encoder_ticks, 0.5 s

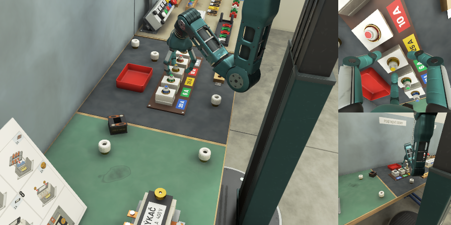R joints 30 -9 131 -21 -88 -152, 305 -173 57, 0 0 -100, -45 89 0, 69, tips 0 -43 152, 36 21 152, -37 22 152. Torso joints 667. Base. Camera 178 975 749, 10 -78 -62, -98 -18 8
2386,1949,3543,1813,1046,315,69,0,-43,152,36,21,152,-37,22,152,667,0,0,2048

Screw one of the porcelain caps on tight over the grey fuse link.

2431,2119,3426,1840,1018,268,72,0,-44,152,38,22,152,-39,22,152,667,0,0,2048
